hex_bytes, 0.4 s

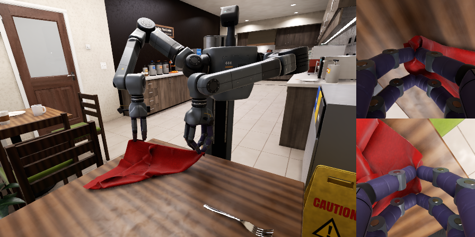R -205 353 789, -5 100 -7, -29 5 96, 0, tips 22 -7 176, 22 10 176, -22 7 176, -22 -5 176. L 69 352 658, -4 100 -5, -92 -5 -39, 0, tips 22 8 177, 22 -10 177, -22 -7 177, -22 7 177. Camera 1194, -1 32 95, 100 4 0

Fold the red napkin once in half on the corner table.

88D7714A591394388EFF28008008008008008008008008008008008008E49154A77088AB895FFF800800800800800800800800800800800800
